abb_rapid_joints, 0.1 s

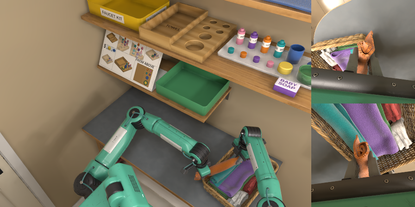R joints 119 35 -114 78 -57 92 -111, 648 -236 174, -15 9 -99, -52 -85 0, 18. L joints 109 4 -86 97 -78 88 63, 469 -133 178, 13 -8 -99, 52 85 0, 19. Torso joints 490. Base. Camera -167 -389 1362, 54 45 -71, 61 -79 -4
T_ROB_R: MoveAbsJ [118.6,35.1,-114.3,78.5,-57.2,91.7,-110.6], vmax, fine, tool0;
T_ROB_R: g_MoveTo 17.8;
T_ROB_L: MoveAbsJ [109.2,3.6,-86.1,97.2,-78.3,88.3,63.2], vmax, fine, tool0;
T_ROB_L: g_MoveTo 18.8;
Set_torso [490.5];
Set_base [0.0,0.0,0.0];

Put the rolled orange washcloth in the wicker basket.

T_ROB_R: MoveAbsJ [116.3,32.5,-114.1,70.6,-58.7,94.1,-121.7], vmax, fine, tool0;
T_ROB_R: g_MoveTo 15.7;
T_ROB_L: MoveAbsJ [109.8,-2.7,-88.0,88.2,-78.8,87.6,66.8], vmax, fine, tool0;
T_ROB_L: g_MoveTo 17.2;
Set_base [0.0,-0.1,0.0];
